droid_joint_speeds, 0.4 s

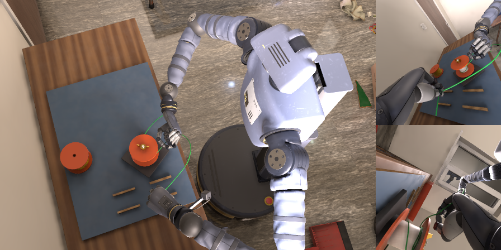R joints 35 44 -69 110 -46 21 10, 440 30 923, 69 70 -18, -70 71 4, 0, tips 17 41 106, 20 50 108, 6 45 63, -10 43 56, -22 42 51. L joints 42 79 -51 122 93 -33 -18, 471 227 991, 20 -24 -95, -61 73 -31, 0, tips 16 -44 125, 24 -51 126, 7 -48 126, -10 -43 56, -22 -42 51. Torso joints 713. Base. Camera 429 506 2355, -7 -36 -93, -99 15 1

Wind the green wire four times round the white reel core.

[0.00, 0.00, 0.00, 0.00, 0.00, 0.00, 0.00, 1.00, 0.000, 0.000, 0.000, 0.000, 0.000, 0.000, 0.000, 0.000, 0.000, 0.000, 0.000, 0.000, 0.000, 0.000, 0.000, 0.00, 0.03, 0.05, -0.12, 0.24, -0.04, -0.24, 1.00, 0.000, 0.000, 0.000, 0.000, 0.000, 0.000, 0.000, 0.000, 0.000, 0.000, 0.000, 0.000, 0.000, 0.000, 0.000, 0.000, 0.000, 0.000, 0.000]
